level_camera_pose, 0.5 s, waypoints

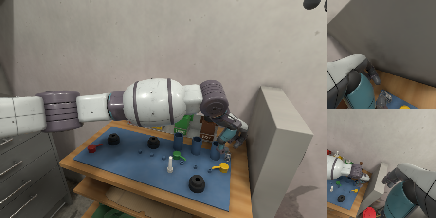R 174 -37 208, 0 100 0, 46 0 89, 119, tips 21 -14 152, 30 130 154, 6 130 155. L 255 418 518, 0 100 0, -86 0 -52, 17, tips 24 -32 133, 26 -85 135, 9 -54 93. Camera 472, 1 44 90, 100 -2 0
R544491302500600500546500589119t500500500i500500500m500500500 L564605379500600500414500448017t500500500i500500500m500500500

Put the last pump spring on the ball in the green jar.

L563612380500600500414500448018i499500499
